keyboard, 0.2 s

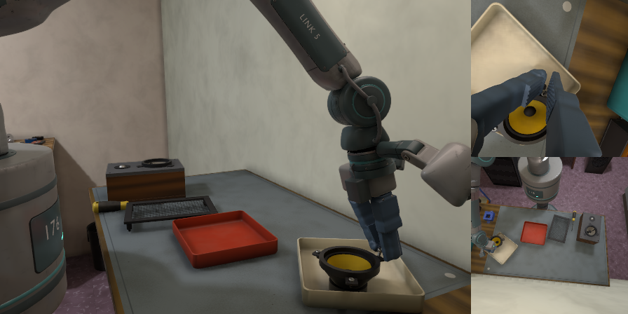R 248 271 567, 24 97 -5, 35 -13 -93, 7. Base. Camera 1140, 0 19 98, 100 2 0

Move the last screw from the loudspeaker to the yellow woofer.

> f2 x2
